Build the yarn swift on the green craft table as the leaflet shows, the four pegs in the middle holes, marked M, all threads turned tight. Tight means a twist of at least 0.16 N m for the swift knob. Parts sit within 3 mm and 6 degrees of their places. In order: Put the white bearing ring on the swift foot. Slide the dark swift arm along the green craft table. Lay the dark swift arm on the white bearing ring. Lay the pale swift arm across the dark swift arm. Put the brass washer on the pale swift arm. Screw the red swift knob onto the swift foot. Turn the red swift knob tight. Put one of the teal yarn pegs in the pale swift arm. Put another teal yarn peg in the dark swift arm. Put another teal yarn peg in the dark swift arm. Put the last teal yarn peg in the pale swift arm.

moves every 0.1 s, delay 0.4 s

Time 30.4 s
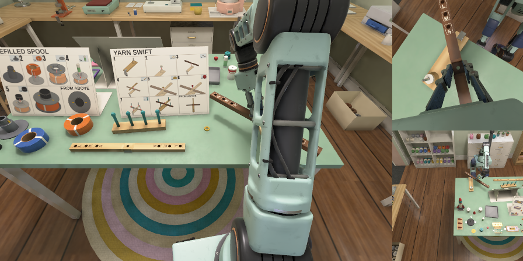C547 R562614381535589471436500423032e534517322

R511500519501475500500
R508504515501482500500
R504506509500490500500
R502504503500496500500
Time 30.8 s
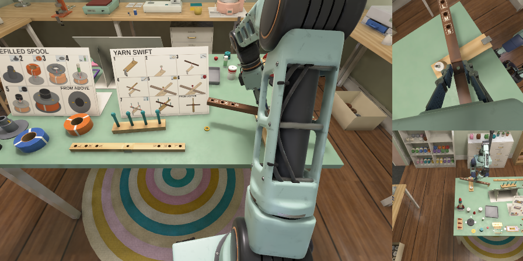C547 R569613390544589488476499403032e535515319

R500502501
R500501500
hold
hold
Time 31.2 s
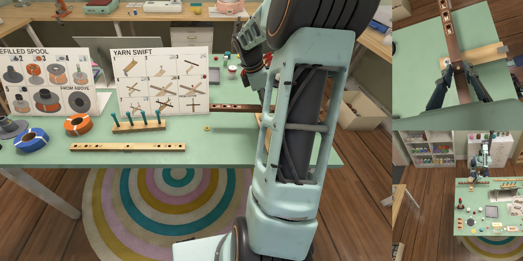C547 R572615395546589499499499400032e537514317

hold
R503499503
R506499507
R511499513500499500500
R514499517
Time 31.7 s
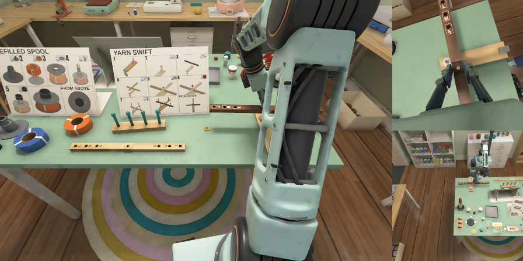C547 R572615395546589499499500400032e537514317

R514499517
R513500515
R509501510
R504501505
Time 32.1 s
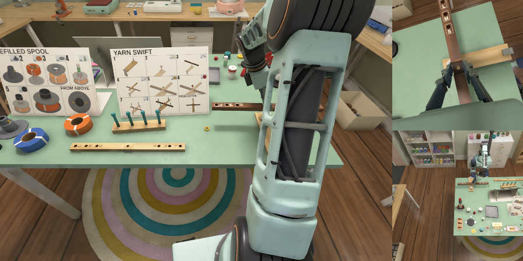C547 R576615399546589500500499400032e538515320

hold
R500499500
hold
R500500500
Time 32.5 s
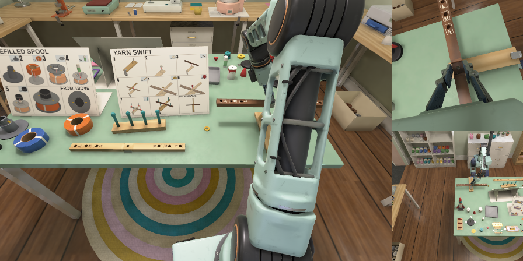C547 R581615405546589499500499400032e541519324

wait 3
R500500500
R500502500
R500504500
R500505500
R500505500
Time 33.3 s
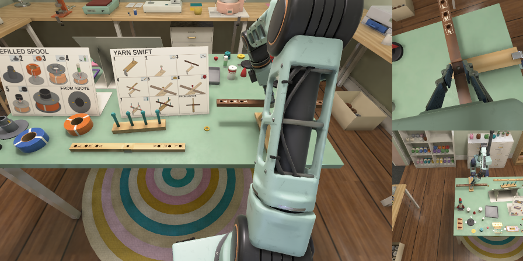C547 R581615405546589500500500400032e541520325

R500505500
R500505500
R500505500
R500505499
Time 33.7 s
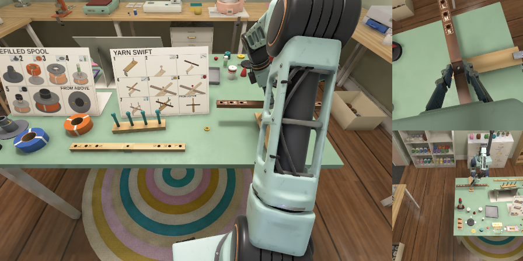C547 R581617405546589500500500400032e541520325

R500505499
R500505500
R500505500
R500507500
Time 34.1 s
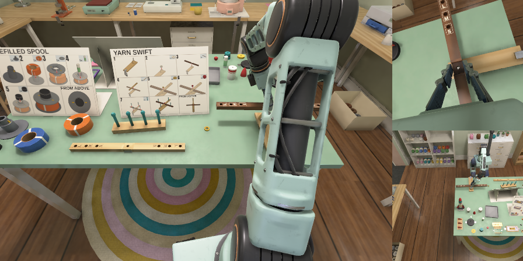C547 R581620405546589500500500400032e541521326

R500510500
R501508500
R500504500
R500504500
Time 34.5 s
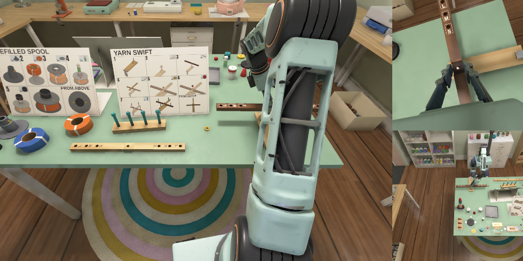C547 R581621405546589500500500400032e541521327

R500505500
R500505500
R500505500
R500505500
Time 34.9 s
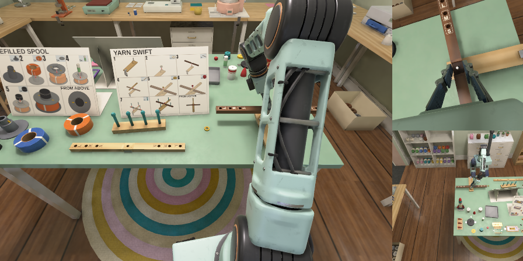C547 R581624405546589500500500400032e541522327

R500505500
R500506500
R500508500
R500500500
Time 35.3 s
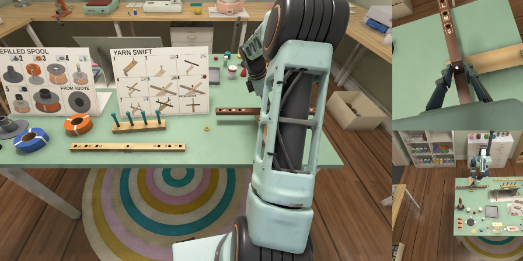C547 R581627405546589500500500400032e541523328

hold
hold
hold
hold
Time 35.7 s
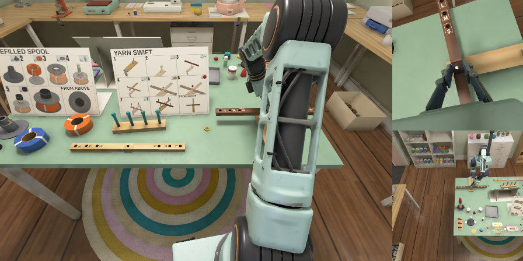C547 R581627405546589500500500400031e541523329

hold
hold
R500500500500501500500
hold
R500500500500501500516
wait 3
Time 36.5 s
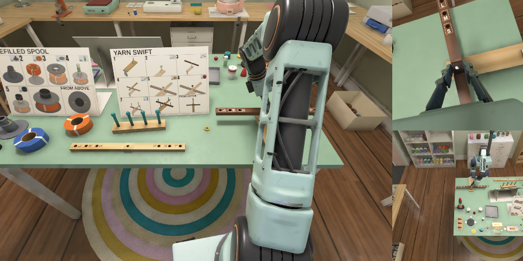C547 R581627405546589500500500400032e541523329

R500499500
R500493500
R499486500501500500500
R496477498502502500500
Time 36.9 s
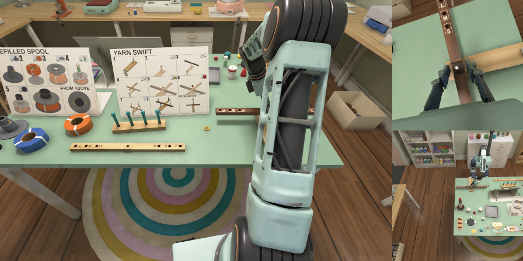C547 R581627405546589499499500400048e541524329

R490472496503506500500
R474477492507515500500
R459488488511524501500
R449497485514530502500
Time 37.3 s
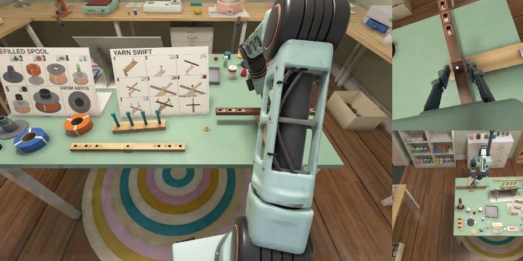C547 R581624405546589500499500400048e541522328

R444501483516534503500
R442503482516535504500
R441503482515536505500
R440503481514538507500
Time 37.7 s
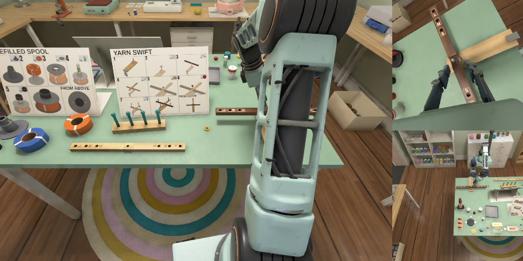C547 R570615402545589500478511403048e535517322

R440503482514538508500
R440503482513538509500
R441503482511537510500
R441503482510538511500
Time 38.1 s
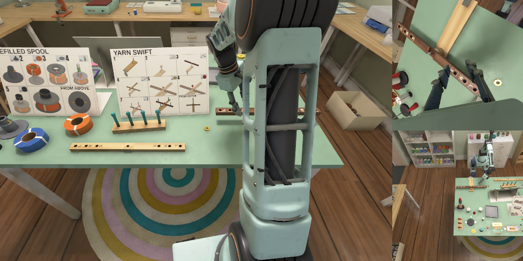C547 R545616394540592500433530432048e525513317

R441503482508539512500
R441503482506539513500
R440503482505539515500
R441503482503538516500
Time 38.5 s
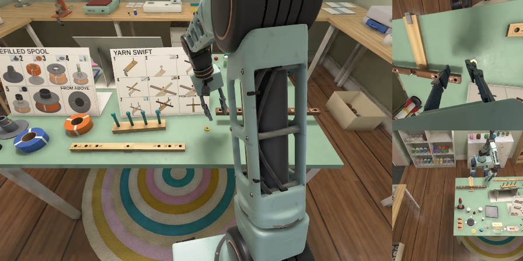C547 R520617387528596500405528485048e517510311

R440503482500540517500
R440503483497540518500
R440503483495539519500
R439502482493539520500
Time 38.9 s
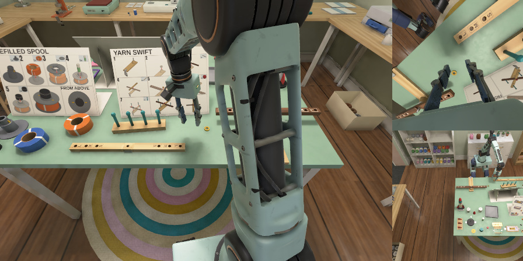C547 R494619379510600500410509542048e513509306

R442503483491537520500
R449508485490532519500
R462514490491524515500
R478521495495514510500
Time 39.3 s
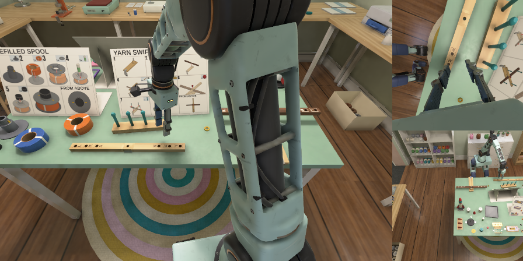C547 R467620371483599499450492586048e510508303

R491525498498506505500
R498520500
R500511501
R501505501
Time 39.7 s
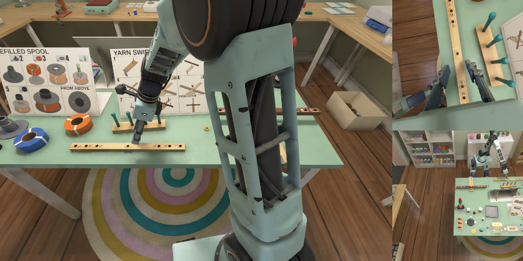C547 R446624365459591500496498600048e509508304

hold
hold
hold
hold
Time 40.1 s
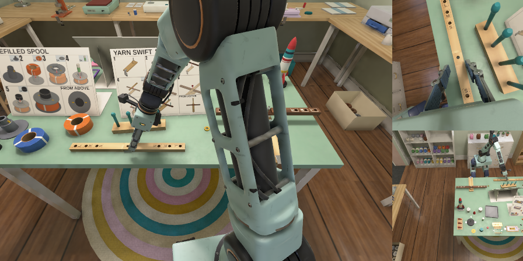C547 R444632365455589501501500600048e508511308

R500503501
R501507503
R501512504
R500515503
R500514501499501500500
R500509500
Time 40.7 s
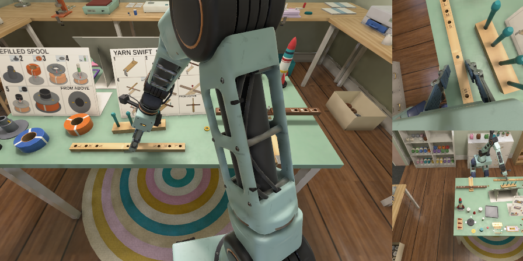C547 R444633365455589501501499600048e508511309

R500504500
hold
hold
R500500500500500500472
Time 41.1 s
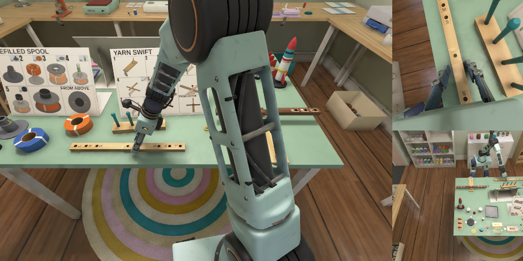C547 R444638366455589500501500600048e507514313

hold
hold
hold
hold
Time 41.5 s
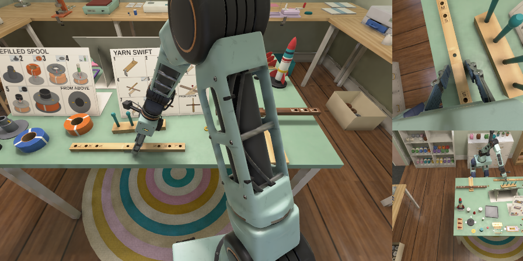C547 R444639366455589500502500600048e507514314

hold
hold
hold
hold
